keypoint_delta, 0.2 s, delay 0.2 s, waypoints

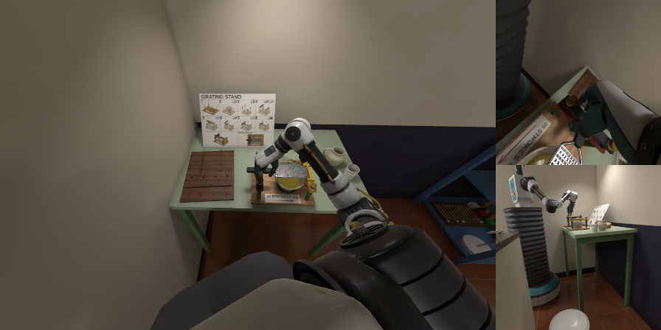R 66 528 407, -1 100 0, -97 -1 -23, 20, tips 16 22 124, 14 71 125, 6 44 74, -10 40 66, -22 39 59. Base. Head -26 49. Camera 1548, 0 75 66, 100 0 0

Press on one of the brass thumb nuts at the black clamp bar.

R513500498497500499505501501t500499500i502493499m500500500r500500500l500500500 B500500500 E502500
